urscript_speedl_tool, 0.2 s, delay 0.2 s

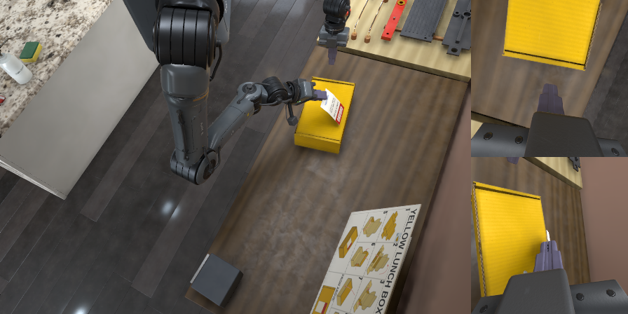R 115 1026 730, 74 61 27, 67 -71 -23, 0. L 172 1079 921, -4 97 -26, -94 5 33, 0. Base. Camera 2015, -15 88 45, 99 17 0

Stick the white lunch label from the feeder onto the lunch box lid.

speedl(in_tool([0.003, -0.001, 0.001, 0.00, 0.00, 0.00]), a=5) # right
rq_move(255) # right
speedl(in_tool([0.000, 0.000, 0.000, 0.00, 0.00, 0.00]), a=5) # left
rq_move(255) # left
set_base([0.000, 0.000, 0.00])
